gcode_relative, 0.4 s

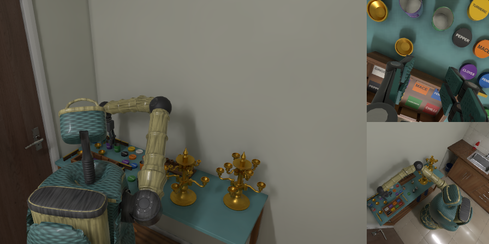R 757 199 137, -2 0 -100, -23 -97 0, 54. Camera -870 -461 1174, 88 9 -46, 13 -99 4

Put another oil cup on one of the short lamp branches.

G91 G1 X17.9 Y41.1 Z-29.1 A-0.5 B0.1 C-0.5 S53.5
